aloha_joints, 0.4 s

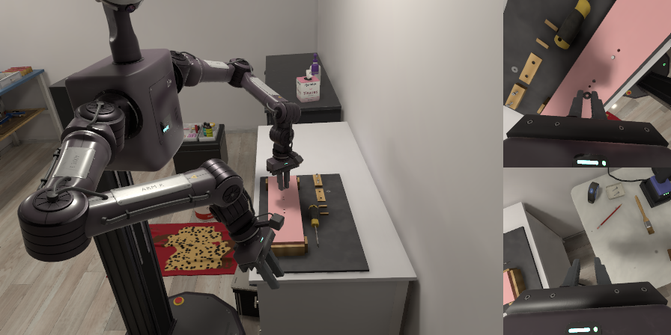R joints 73 77 -86 125 -64 -32 -40, 455 -305 223, 45 -8 -89, -17 -99 0, 26. L joints 62 57 -86 103 -73 -19 -98, 413 257 103, 0 0 -100, -78 -63 0, 14. Torso joints 808. Base. Camera 551 -907 863, -18 85 -50, 98 17 -7
[1.086, 0.995, -1.508, 1.798, -1.280, -0.332, -1.717, 0.13, 1.275, 1.347, -1.506, 2.188, -1.125, -0.566, -0.690, 0.24, 0.808, 0.000, 0.000, 0.000]

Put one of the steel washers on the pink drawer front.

[1.056, 0.979, -1.525, 1.772, -1.238, -0.354, -1.753, 0.11, 1.274, 1.347, -1.507, 2.188, -1.124, -0.566, -0.690, 0.24, 0.808, 0.000, 0.000, 0.000]
